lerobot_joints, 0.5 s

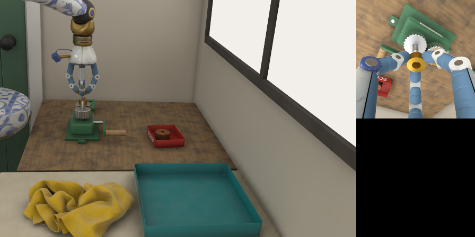R joints 68 50 93 127 -54 70 -37, 399 5 158, 0 0 -100, 0 100 0, 21, tips 0 -18 146, 16 10 146, -17 9 146. Torso joints 523. Base. Camera 444 -1360 586, 19 92 -35, 98 -17 8
{"j1.pos": 68.4, "j2.pos": 49.6, "j3.pos": 93.4, "j4.pos": 126.6, "j5.pos": -54.4, "j6.pos": 69.7, "j7.pos": -37.1, "grip.pos": 15, "thumb_x.pos": 0.0, "thumb_y.pos": -18.1, "thumb_z.pos": 146.2, "index_x.pos": 16.2, "index_y.pos": 9.7, "index_z.pos": 145.8, "middle_x.pos": -16.6, "middle_y.pos": 9.0, "middle_z.pos": 146.2, "t1.pos": 522.9, "forward.pos": 0.0, "left.pos": 0.0, "turn_left.pos": 0.0}

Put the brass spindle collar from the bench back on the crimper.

{"j1.pos": 66.4, "j2.pos": 50.8, "j3.pos": 88.3, "j4.pos": 128.5, "j5.pos": -58.3, "j6.pos": 65.9, "j7.pos": -35.4, "grip.pos": 5, "thumb_x.pos": 0.0, "thumb_y.pos": -7.5, "thumb_z.pos": 141.5, "index_x.pos": 3.5, "index_y.pos": 2.2, "index_z.pos": 138.9, "middle_x.pos": -3.6, "middle_y.pos": 2.2, "middle_z.pos": 139.3, "t1.pos": 522.9, "forward.pos": 0.2, "left.pos": 0.0, "turn_left.pos": 0.0}
